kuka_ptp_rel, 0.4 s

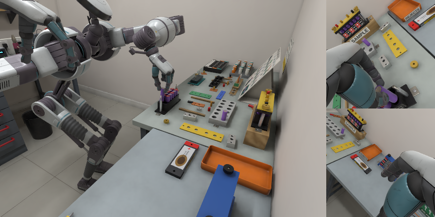R joints 147 111 -54 126 -72 102 -162, 341 -542 1161, 1 0 -100, 100 1 1, 119, tips 21 -14 152, 30 130 154, 6 130 155. L joints 139 21 -90 127 67 -89 87, 567 -121 929, -2 8 -100, -95 30 4, 5, tips 22 -40 153, 24 -76 155, 9 -55 79. Torso joints 270. Base. Camera 733 -971 1296, -16 86 -49, 98 20 2

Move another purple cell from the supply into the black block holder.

L: PTP_REL {A1 0.12, A2 -0.87, A3 -0.47, A4 -0.89, A5 1.06, A6 -0.93, A7 -0.82}
L: GRIP(0.0)
L: SET_thumb({thumb_x 0.1, thumb_y 1.0, thumb_z -0.6})
